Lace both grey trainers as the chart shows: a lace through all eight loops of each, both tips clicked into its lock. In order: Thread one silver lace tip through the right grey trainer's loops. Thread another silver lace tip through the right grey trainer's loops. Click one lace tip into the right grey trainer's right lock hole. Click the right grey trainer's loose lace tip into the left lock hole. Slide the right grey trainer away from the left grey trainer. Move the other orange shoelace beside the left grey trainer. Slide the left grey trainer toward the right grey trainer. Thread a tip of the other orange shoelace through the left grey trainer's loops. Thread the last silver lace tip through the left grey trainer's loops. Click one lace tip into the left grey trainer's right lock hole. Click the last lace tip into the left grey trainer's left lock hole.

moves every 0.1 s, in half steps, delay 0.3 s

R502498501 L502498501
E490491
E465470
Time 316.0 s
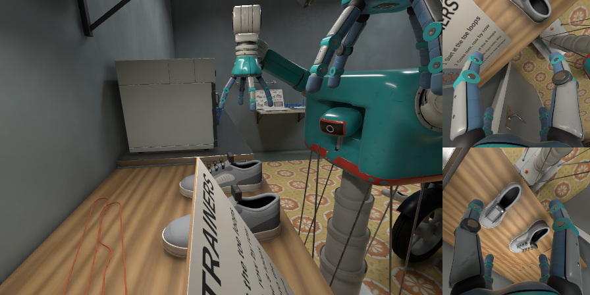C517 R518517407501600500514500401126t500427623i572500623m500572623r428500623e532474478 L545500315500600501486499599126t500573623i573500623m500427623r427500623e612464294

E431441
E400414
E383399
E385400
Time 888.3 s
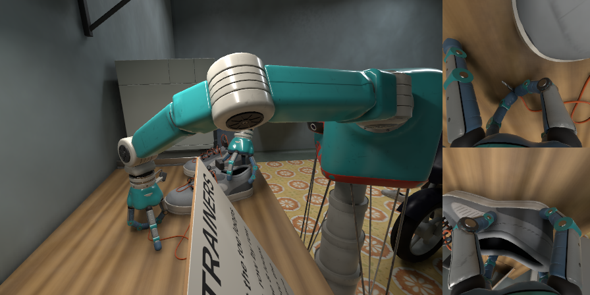C517 R510575407480591464590502457083t500450623i556500623m500547623r444500623e547520494 L451589368500600500586500550000t500507611i595500610m500493611r407500611e508504335

Rt501530494i449501486m510454484r535501495 L502472501t500495497i499500501m500508495r498500498e499482504
Rt501530494i449501486m510454484r534501495 L500468500
Rt501530494i449501486m510454484r535501495 L500464500t500494496i498500501m500509493r498500498
Rt501530494i449501486m510454484r535501496 L502468501t500494495m500510492
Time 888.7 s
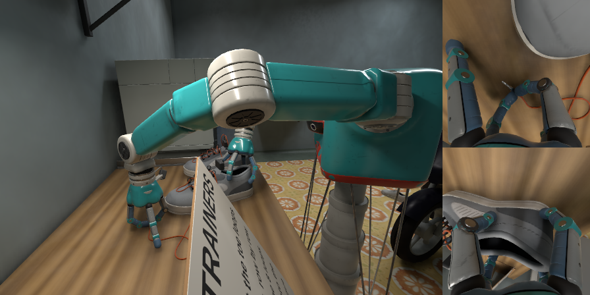C517 R510575407480591464590502457083t500450623i556500623m500547623r444500623e547520494 L451586368500600500586500550000t500507611i594500611m500493611r410500614e508503335

Rt501530494i449501486m510454484r534501495 L502480501
Rt501530494i449501486m510454484r534501495 Lt500493494i496500503m500512491r497500498
Rt501530494i449501486m510454484r534501496
Rt501530494i449501486m510454484r534501496 Lt500492493i496500503m500513489r498500498
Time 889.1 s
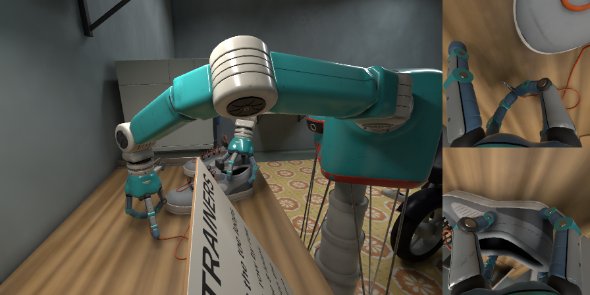C517 R510575407480591464590502457083t500450623i556500623m500547623r444500623e547520494 L451580368500600500586500550000t500506611i591500613m500493611r412500615e509498334

Rt501530494i449501486m510454484r535501496 L503492499t500491493i497500502m500514489
Rt501530494i449501486m510454484r535501496 L504478499500502500500t500491492i497500502m500515488
Rt501530494i449501486m510454484r535501496 L506456502500504500500t500490492m500516487r503500502
Rt501530494i449501486m510454484r534501496 L509430503500506500500i498500502m500516486r505500504
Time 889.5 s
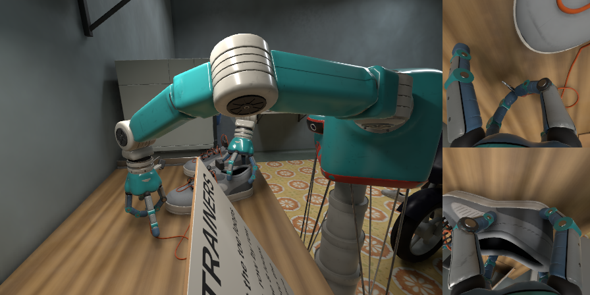C517 R510575407480591464590502457083t500450623i556500623m500547623r444500623e547520494 L451579368500600500586500550000t500506611i588500615m500493611r410500614e509498334

Rt501530494i449501486m510454484r534501496 L517416506501508496500t500489491i498500501m500517486r506500504
Rt501530494i449501486m510454484r535501496 L534420512502508490500t500488490i499500501m500518484r503500502
Rt501530494i449501486m510454484r535501496 L555438520503508480500i501500499
Rt501530494i449501486m510454484r535501496 L575462529506508470500t500488489i499500500m500519483r501500500
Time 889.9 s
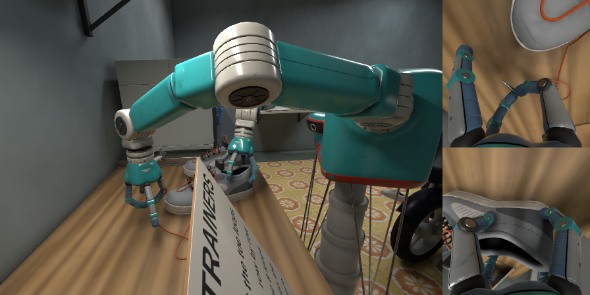C517 R510575407480591464590502457083t500450623i556500623m500547623r444500623e547520494 L452571368500600500588500548000t500506611i586500617m500493611r412500615e511494333

Rt501530494i449501486m510454484r535501496 L584480537507508464500t500487489i500500499m500520482r502500501e501492503
Rt501530494i449501486m510454484r535501496 L580496544503510463500t500487488i498500501m500520481r503500501e491500520
Rt501530494i449501486m510454484r535501496 L567508550498514463500t500486487i497500502m500521480r503500502e479510541
Rt501530494i449501486m510454484r535501495 L548520556493516466500
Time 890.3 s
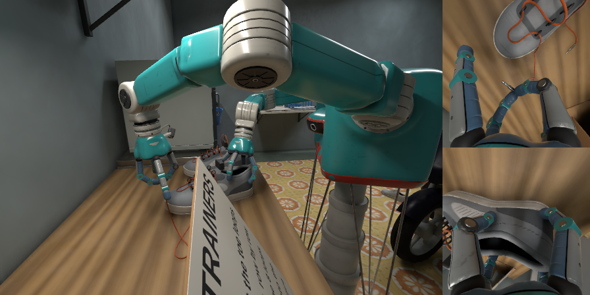C517 R510575407480591464590502457083t500450623i556500623m500547623r444500623e547520494 L463558373513599502590487542000t500506611i585500617m500493611r416500618e513488330

Rt501530494i449501486m510454484r535501496 L530524551489516473500t500485486i496500502m500522478r502500501
Rt501530494i449501486m510454484r535501496 L519518541492512482500
Rt501530494i449501486m510454484r535501496 L513510524495508490500t500484485i497500501m500523476r502500501
Rt501530494i448501486m510454484r535501496 L507504509
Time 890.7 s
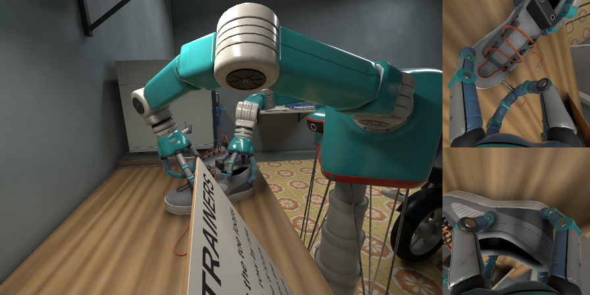C517 R510575407480591464590502457083t500450623i556500623m500547623r444500623e547520494 L478559383539592499587464534000t500506611i582500619m500493612r419500619e510490338

Rt501530494i449501486m510454484r535501495 Lt500484484i498500501m500524474r502500501
Rt501530494i449501486m510454484r535501495
Rt501530494i449501486m510454484r535501496 Lt500483483i498500501m500525473r502500501
Rt501530494i449501486m510454484r535501496
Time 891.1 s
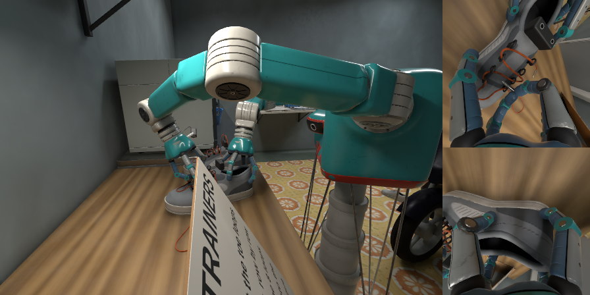C517 R510575407480591464590502457083t500450623i556500623m500547623r444500623e547520494 L481563389547588491585457530000t500506611i578500620m500493612r421500620e506493346

Rt501530494i449501486m510454484r535501496 L502498501
Rt501530494i449501486m510454484r535501496 L501502504498500499500
Rt501530494i449501486m510454484r535501496 L501506509
Rt501530494i449501486m510454484r535501496 L503510514496502499500r501500500
Rt501530494i449501486m510454484r535501496 L503512514
Rt501530494i449501486m510454484r535501495 L502508511498502499500
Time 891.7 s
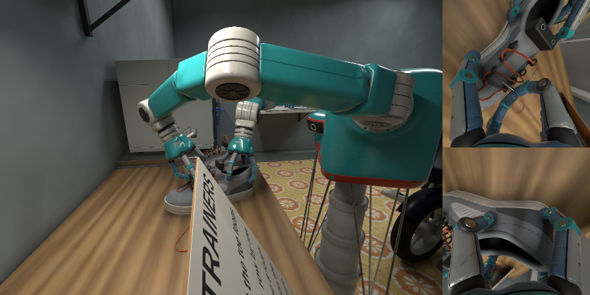C517 R510575407480591464590502457083t500450623i556500623m500547623r444500623e547520494 L481563389547588491585457530000t500506611i576500621m500493612r423500621e506494347

Rt501530494i449501486m510454484r535501496 L502504507
Rt501530494i449501486m510454484r535501496
Rt501530494i449501486m510454484r535501496
Rt501530494i449501486m510454484r535501496
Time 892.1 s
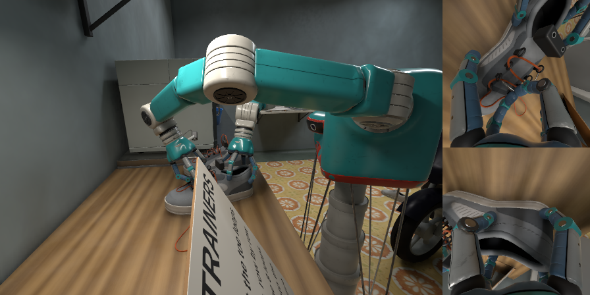C517 R510575407480591464590502457083t500450623i556500623m500547623r444500623e547520494 L481566392548587489585457530000t500506611i576500621m500493612r424500622e505496351

Rt501530494i449501486m510454484r535501496
Rt501530494i449501486m510454484r535501496
Rt501530494i449501486m510454484r535501496 L501498503
Rt501530494i449501486m510454484r535501496 L502498507
Rt501530494i449501486m510454484r535501496 L502500511500498500500
Rt501530494i449501486m510454484r535501496 L501504515502498501500
Rt501530494i449501486m510454484r535501496 L501504515502498501500
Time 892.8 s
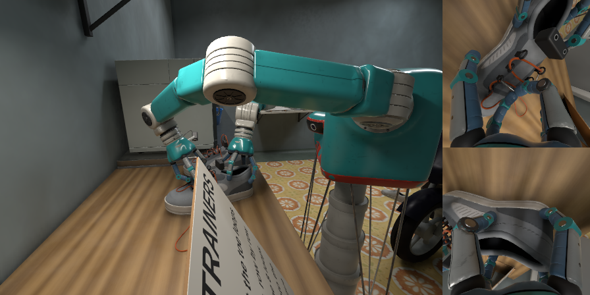C517 R510575407480591464590502457083t500450623i556500623m500547623r444500623e547520494 L481566392548587489585457530000t500506611i576500621m500493612r424500621e505496351

Rt501530494i449501486m510454484r535501496 L500502513
Rt501530494i449501486m510454484r535501496 L498498510502498501500
Rt501530494i449501486m510454484r535501496 L498496506504498501500
Rt501530494i448501485m510454484r535501496 L499494504511494506500
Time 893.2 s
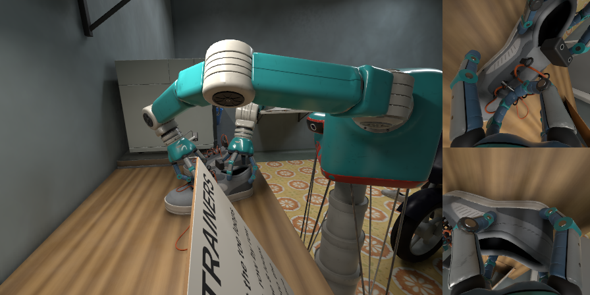C517 R510575407480591464590502457083t500450623i556500623m500547623r444500623e547520494 L481567395548587490585457531000t500506611i576500621m500493612r424500621e505497353

Rt501530494i449501486m510454484r535501496 L499494502516488508500
Rt501530494i448501485m510454484r535501496 L501496503520484509500
Rt501530494i448501485m510454484r535501496 L502500507522484510500
Rt501530494i448501485m510454484r535501495 L502498507515490505500
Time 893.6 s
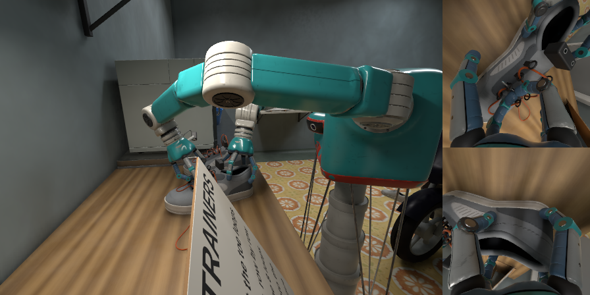C517 R510575407480591463590502456083t500450623i556500623m500547623r444500623e547520494 L480567397546588494585457531000t500506611i576500621m500493612r424500621e505497352

Rt501530494i450501486m510454484r535501496
Rt501530494i449501486m510454484r535501496 L502496501502500501500
Rt501530494i448501485m510454484r535501496
Rt501530494i448501485m510454484r535501496
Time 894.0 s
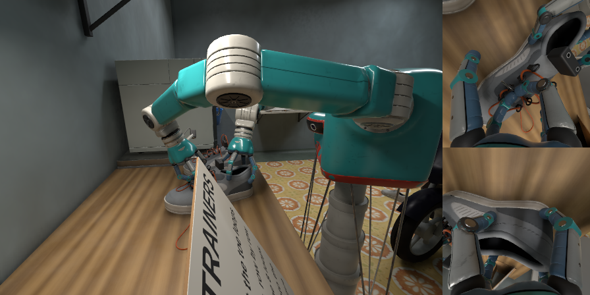C517 R510575407480591464590502456083t500450623i556500623m500547623r444500623e547520494 L480568398541591511584458534000t500506611i576500621m500493612r424500621e506497343

Rt501530494i449501486m510454484r535501496
Rt501530494i449501486m510454484r535501496 Lm500526473
Rt501530494i449501486m510454484r535501496 L503496499502498501500t500487487i503500499m500522479r496500499
Rt501530494i449501486m510454484r535501496 L503496497t500496494i510500495m500509490r488500493
Rt501530494i449501486m510454484r535501496 L503496497502498501500t500505499i515500491m500497498r482500488
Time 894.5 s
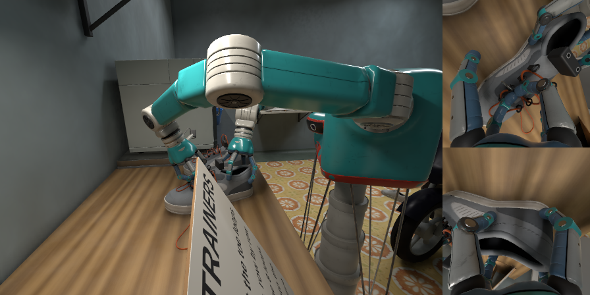C517 R510575407480591464590502456083t500450623i556500623m500547623r444500623e547520494 L480568398541591511584458534000t500506611i576500621m500493612r424500621e507497343

Rt501530494i449501486m510454484r535501496 Lt500507500i511500493m500493500r485500489
Rt501530494i449501486m510454484r535502496 L504498495t500508501i511500492m500493500r490500492
Rt501530494i449501486m510454484r535502496 L506500489t500504501i508500494m500495501r495500496
Rt501530494i449501486m510454484r535502496 L505502487m500498500
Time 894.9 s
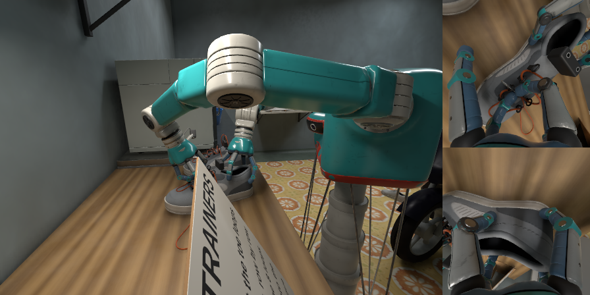C517 R510575407480591464590502457083t500450623i556500623m500547623r444500623e547520494 L480568398540591513584458535005t500510610i589500615m500491610r409500612e507496342

Rt501530494i449501486m510454484r535502496 L505502487
Rt501530494i449501486m510454484r535502496 L505500491t500499500
Rt501530494i449501486m510454484r535502496
Rt501530494i450501486m510454484r535502496
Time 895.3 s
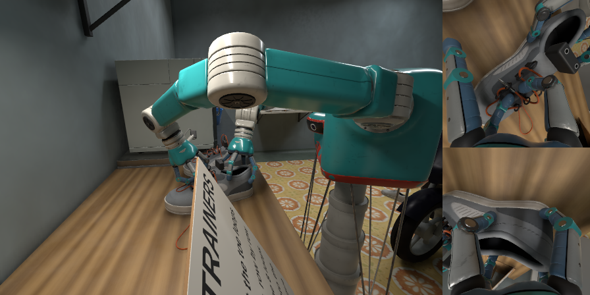C517 R510575407480591464590502457083t500450623i556500623m500547623r444500623e547520494 L481568396540591513584458535014t500514611i596500609m500487611r404500608e507496340

Rt501530494i449501486m510454484r535502496
Rt501530494i449501486m510454484r535502496
Rt501530494i449501486m510454484r535502496
Rt501530494i449501486m510454484r535502496 Lt500498500m500502500
Rt501529494i449501486m510454484r535502496 Lt500495500m500504500
Rt501529494i449501486m510454484r535502496 Lm500504500
Rt501530494i450501486m510454484r535502496 Lt500495500m500505500
Rt501530494i450501486m510454484r535502496 Lt500495500m500505500
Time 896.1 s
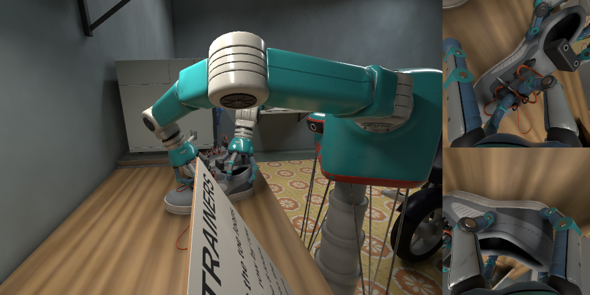C517 R510575407480591464590502457083t500450623i556500623m500547623r444500623e547520494 L481568395540591513584458535012t500512611i596500609m500487611r404500608e508496339

Rt501530494i449501486m510454484r535502496 Lt500495500m500505500
Rt501529494i449501486m510454484r535502496 Lt500495500m500505500
Rt501529494i449501486m510454484r535502496 Lt500494499m500506500
Rt501529494i450501486m510454484r535502495 Lt500496497m500505497
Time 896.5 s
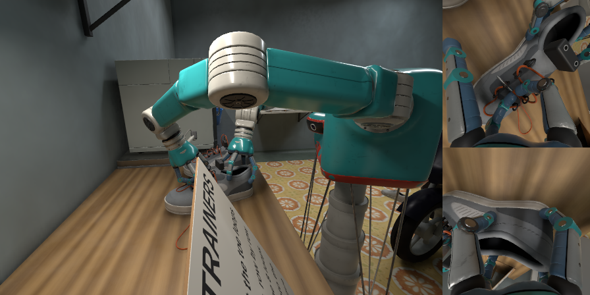C517 R510575407480591464590502457083t500450623i556500623m500547623r444500623e547520494 L481568395540591513584458535001t500506611i596500609m500492611r404500608e508496339

Rt501529494i450501487m510454484r535502496 Lt500489491i499500501m500516487r502500502
Rt501530494i450501486m510454484r535502496 Lt500483483i496500503m500524476r504500503
Rt501530494i449501486m510454484r535502496 Lt500481481i493500505m500527471r505500504
Rt501529494i449501486m510454484r535502496 Lm500525473r505500504
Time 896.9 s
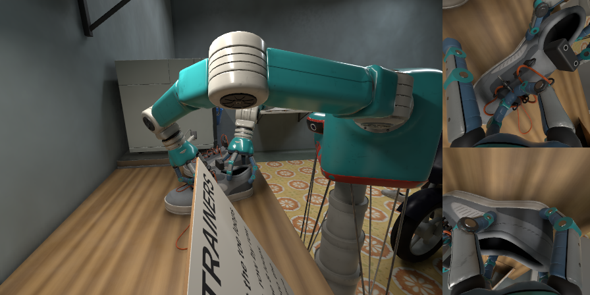C517 R510575407480591464590502457083t500450623i556500623m500547623r444500623e547520494 L481568395540591513584458535000t500504613i596500609m500493613r404500608e508496339

Rt501529494i449501486m510454484r535502496 L500496500i495500504r505500504
Rt501529494i450501486m510454484r535502496 L499496502i494500504r505500504
Rt501529494i450501486m510454484r535502496 L500494506r506500504
Rt501530494i449501486m510454484r535502496 L498494510i494500504r506500504
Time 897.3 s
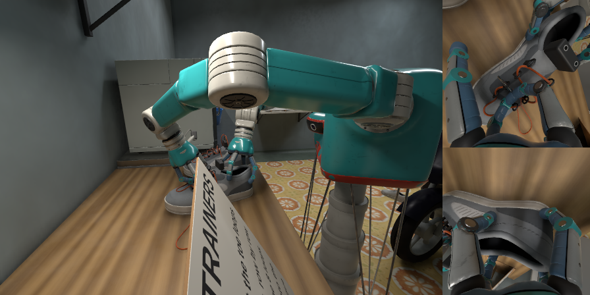C517 R510575407480591464590502457083t500450623i556500623m500547623r444500623e547520494 L481568395540591513584458535000t500501611i590500614m500495611r408500612e508496339

Rt501530494i449501486m510454484r535502496 L497494509i494500503r506500503
Rt501529494i449501486m510454484r535502496 L497496509t500483482i494500503r506500503
Rt501530494i449501486m510454484r535502496 L497496508r506500503
Rt501530494i448501485m510454484r535502496 Li496500502
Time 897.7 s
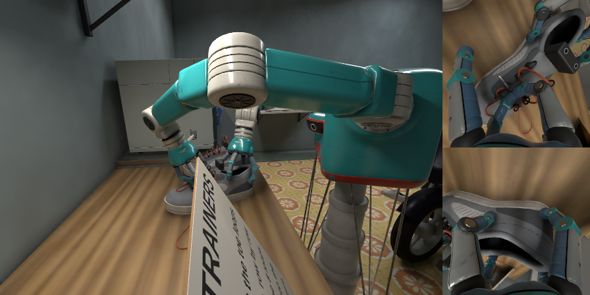C517 R510575407480591464590502457083t500450623i556500623m500547623r444500623e547520494 L481568397540591513584458535000t500501611i583500618m500495611r416500617e507497341

Rt501530494i448501485m510454484r535502496 Lr503500502
Rt501530494i449501485m510454484r535502496 Lr503500502
Rt501530494i449501486m510454484r535502496
Rt501530494i449501486m510454484r535502496 Lr502500501
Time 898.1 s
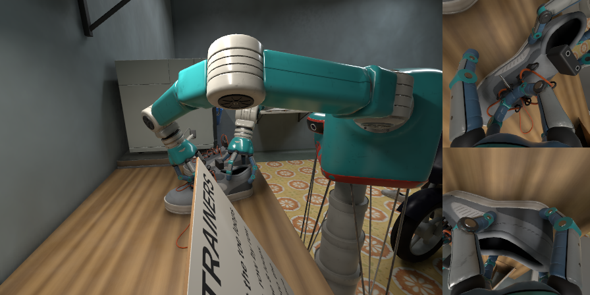C517 R510575407480591463590502456083t500450623i556500623m500547623r444500623e547520494 L480568397541591513584458535000t500501611i578500621m500495611r421500620e507497342

Rt501530494i449501485m510454484r535502496
Rt501530494i449501485m510454484r535502496 L502498501498498499500t500487486i503500498m500521479r497500498e500492506
Rt501530494i449501485m510454484r535502496 L502498501496496499500t500499494i511500494m500508491r488500494
Rt501530494i450501486m510454484r535502496 L498488499501498503500t500509500i516500490m500495499r484500491
Rt501530494i449501486m510454484r535502496 L495480496507498505500t500511500i512500492m500491500r487500491
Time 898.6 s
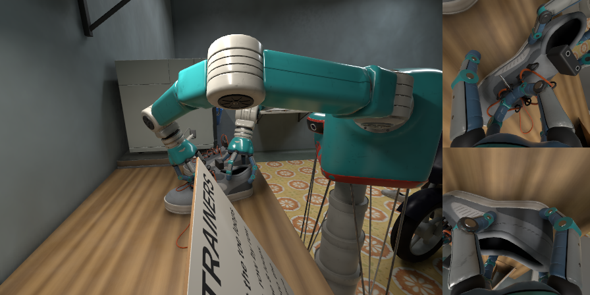C517 R510575407480591463590502456083t500450623i556500623m500547623r444500623e547520494 L480568397541590513584458535000t500501611i576500622m500495611r424500622e507497342

Rt501530494i449501486m510454484r535502496 L490480511495500507500t500510501i510500493m500490501
Rt501530494i451501487m510454484r535502496 L488490532476502508500t500505501m500494501r497500497
Rt501530494i451501488m510454484r535502496 L495506532470502506500t500501500i505500496m500498501
Rt501530494i450501486m510454484r535502496 L504518512478500503500t500499500r496500497
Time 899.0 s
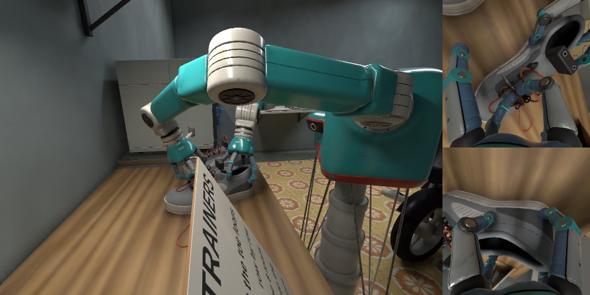C517 R510575407480591464590502456083t500450623i556500623m500547623r444500623e547520494 L479566397539591515583459536008t500511611i590500613m500490610r409500613e507495341

Rt501529494i448501485m510454484r535502496 L507514498489500500500m500501500
Rt501530494i450501486m510454484r535502496
Rt501529494i452501488m510454484r535502496 Lr497500497
Rt501529494i451501487m510454484r535502496 Lr497500497
